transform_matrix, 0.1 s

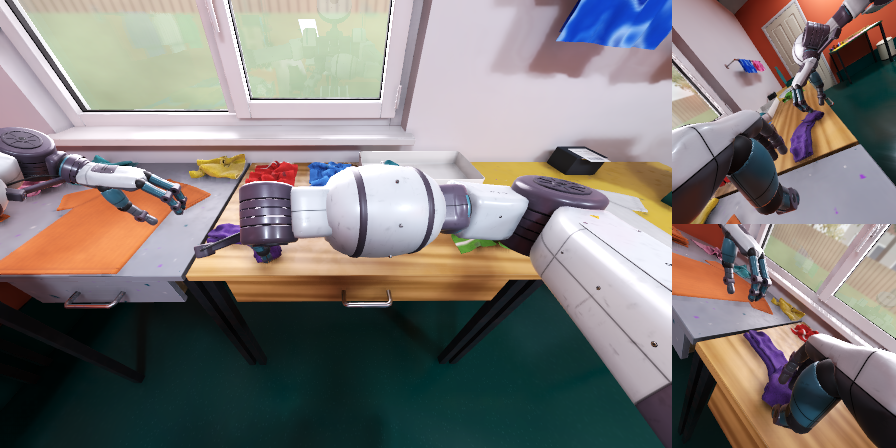R 635 177 811, 12 7 -99, 90 41 13, 35, tips 22 30 153, 30 85 154, 6 85 154. L 724 456 846, 7 -33 -94, -20 92 -34, 60, tips 21 -18 153, 29 -98 155, 5 -98 155. Base. Head 0 42. Camera 266 0 1221, 74 0 -67, 0 -100 0
right matrix: -0.412 0.904 0.118 0.635 0.911 0.407 0.066 0.177 0.011 0.134 -0.991 0.811; gripper: 0.035; thumb: 0.022 0.030 0.153; index: 0.030 0.085 0.154; middle: 0.006 0.085 0.154
left matrix: -0.977 -0.200 0.073 0.724 -0.213 0.921 -0.327 0.456 -0.001 -0.335 -0.942 0.846; gripper: 0.060; thumb: 0.021 -0.018 0.153; index: 0.029 -0.098 0.155; middle: 0.005 -0.098 0.155
base: 0.000 0.000 0.000
head: 0.001 0.732

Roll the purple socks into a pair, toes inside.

right matrix: -0.412 0.905 0.109 0.635 0.911 0.408 0.057 0.177 0.007 0.123 -0.992 0.795; gripper: 0.037; thumb: 0.021 0.029 0.153; index: 0.030 0.087 0.154; middle: 0.006 0.086 0.154
left gripper: 0.061
